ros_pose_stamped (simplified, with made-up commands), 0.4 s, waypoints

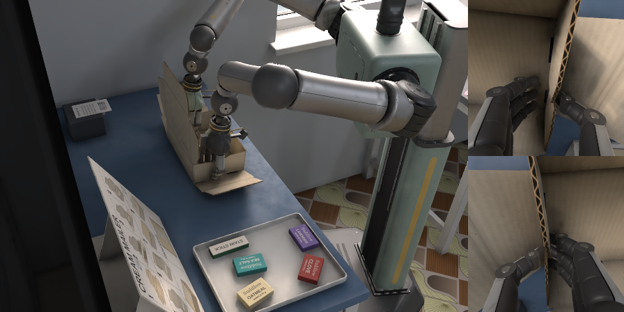R 591 -174 828, 18 6 -98, -31 95 0, 0, tips 0 -7 143, 23 5 145, 0 7 147, -23 6 146. L 521 49 827, 16 5 -99, -31 95 0, 21, tips 0 19 144, 23 -19 147, 0 -19 147, -23 -19 147. Base. Camera 599 1220 1820, -9 -78 -62, -99 11 1
right_pose: {position: {x: 0.5910, y: -0.1744, z: 0.8282}, orientation: {x: -0.158, y: 0.983, z: 0.016, w: 0.095}}
right_gripper: {position: 0.0000}
right_thumb: {thumb_x: 0.0000, thumb_y: -0.0075, thumb_z: 0.1435}
right_index: {index_x: 0.0230, index_y: 0.0053, index_z: 0.1454}
right_middle: {middle_x: 0.0000, middle_y: 0.0065, middle_z: 0.1470}
right_ring: {ring_x: -0.0230, ring_y: 0.0056, ring_z: 0.1458}
left_pose: {position: {x: 0.5212, y: 0.0494, z: 0.8268}, orientation: {x: -0.157, y: 0.984, z: 0.014, w: 0.084}}
left_gripper: {position: 0.0210}
left_thumb: {thumb_x: 0.0000, thumb_y: 0.0193, thumb_z: 0.1441}
left_index: {index_x: 0.0230, index_y: -0.0191, index_z: 0.1466}
left_middle: {middle_x: 0.0000, middle_y: -0.0194, middle_z: 0.1468}
left_ring: {ring_x: -0.0230, ring_y: -0.0189, ring_z: 0.1468}
base: {forward: 0.0000, left: 0.0000, turn_left: 0.000}

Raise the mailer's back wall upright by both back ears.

right_pose: {position: {x: 0.5892, y: -0.1778, z: 0.8203}, orientation: {x: -0.156, y: 0.984, z: 0.011, w: 0.085}}
right_thumb: {thumb_x: 0.0000, thumb_y: 0.0195, thumb_z: 0.1265}
right_index: {index_x: 0.0230, index_y: -0.0066, index_z: 0.1398}
right_middle: {middle_x: 0.0000, middle_y: -0.0138, middle_z: 0.1368}
right_ring: {ring_x: -0.0230, ring_y: -0.0114, ring_z: 0.1380}
left_pose: {position: {x: 0.5112, y: 0.0474, z: 0.8900}, orientation: {x: -0.157, y: 0.984, z: 0.014, w: 0.084}}
left_gripper: {position: 0.0248}
left_thumb: {thumb_x: 0.0000, thumb_y: 0.0233, thumb_z: 0.1454}
left_index: {index_x: 0.0230, index_y: -0.0211, index_z: 0.1467}
left_middle: {middle_x: 0.0000, middle_y: -0.0211, middle_z: 0.1467}
left_ring: {ring_x: -0.0230, ring_y: -0.0209, ring_z: 0.1468}
base: {forward: 0.0002, left: 0.0001, turn_left: 0.000}
